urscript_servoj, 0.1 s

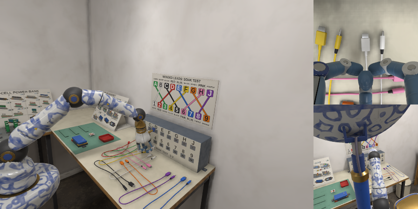R joints 21 42 -3 73 7 53 94, 630 -224 41, 21 -3 -98, -50 -86 -9, 10, tips 0 -14 132, 12 6 132, 10 -6 109. Torso joints 425. Base. Camera 25 -870 561, 70 67 -24, 70 -71 6
servoj([0.3677, 0.7322, -0.0501, 1.2792, 0.1161, 0.9250, 1.6448])
rq_move(237)
set_thumb([0.000, -0.014, 0.132])
set_index([0.012, 0.006, 0.132])
set_middle([0.010, -0.006, 0.109])
set_torso([0.425])
set_base([0.000, 0.000, 0.0000])

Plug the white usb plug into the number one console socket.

rq_move(229)
set_index([0.011, 0.006, 0.132])
set_middle([0.017, -0.010, 0.097])
set_base([0.000, 0.000, -0.0001])
